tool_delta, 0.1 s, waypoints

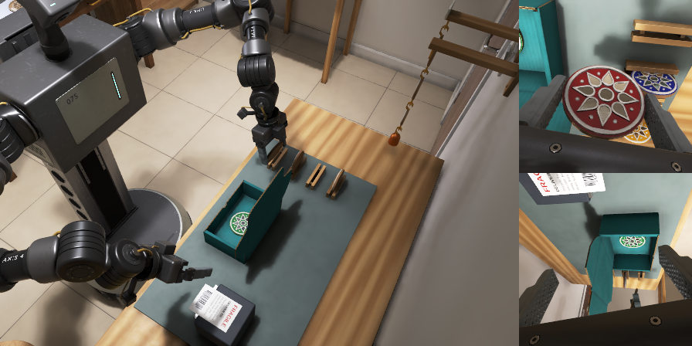R -139 859 388, 48 79 38, -83 27 49, 110. L 76 928 789, 18 98 -12, 62 -2 79, 83. Base. Camera 1090, 3 80 60, 100 -3 0

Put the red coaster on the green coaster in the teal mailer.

R501500500499501499500 L507406508501509505496 B500500500
